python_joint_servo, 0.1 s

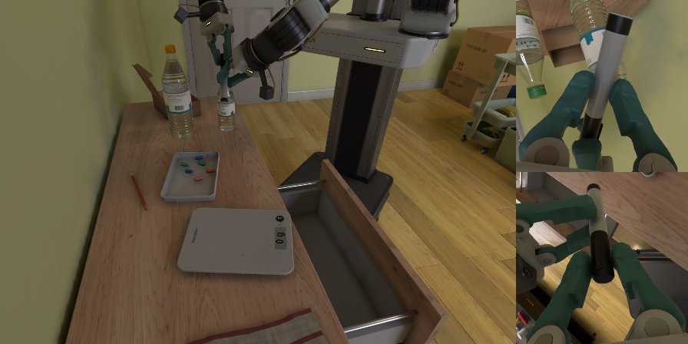R joints 10 26 -2 110 50 44 134, 502 -172 419, 28 47 -84, 2 -87 -49, 15. L joints 2 56 32 83 42 33 38, 533 -137 383, 10 -77 -63, 82 -30 49, 14. Torso joints 557. Camera 1074 334 627, -66 -47 -58, -58 82 1
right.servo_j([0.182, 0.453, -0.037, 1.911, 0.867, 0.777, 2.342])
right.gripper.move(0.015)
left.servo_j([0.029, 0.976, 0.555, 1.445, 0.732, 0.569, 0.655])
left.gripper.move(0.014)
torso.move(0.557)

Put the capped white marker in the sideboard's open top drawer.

right.servo_j([0.187, 0.435, -0.038, 1.927, 0.868, 0.786, 2.337])
right.gripper.move(0.000)
left.servo_j([0.019, 0.957, 0.556, 1.459, 0.735, 0.560, 0.670])
left.gripper.move(0.000)
